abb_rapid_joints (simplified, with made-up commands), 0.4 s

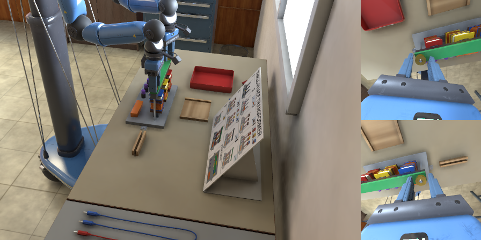R joints 14 6 101 0 -107 168, 456 -308 963, 0 1 -100, -3 -100 -1, 39. L joints -36 17 85 0 -102 -168, 455 -52 963, 0 0 -100, -41 -91 0, 39. Torso joints 827. Base. Camera 716 -1419 1672, -11 79 -61, 99 17 4
T_ROB_R: MoveAbsJ [14.0,5.7,100.5,0.5,-106.6,168.0], v10, fine, tool0;
T_ROB_R: g_MoveTo 39.0;
T_ROB_L: MoveAbsJ [-35.6,17.3,84.9,-0.2,-102.3,-168.3], v10, fine, tool0;
T_ROB_L: g_MoveTo 39.0;
Set_torso [826.7];
Set_base [0.0,0.0,0.0];

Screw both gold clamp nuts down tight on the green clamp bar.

T_ROB_R: MoveAbsJ [14.0,5.8,100.4,0.4,-106.6,155.9], v10, fine, tool0;
T_ROB_L: MoveAbsJ [-35.5,17.4,84.8,-0.1,-102.4,-155.7], v10, fine, tool0;
Set_base [-0.1,-0.1,0.0];
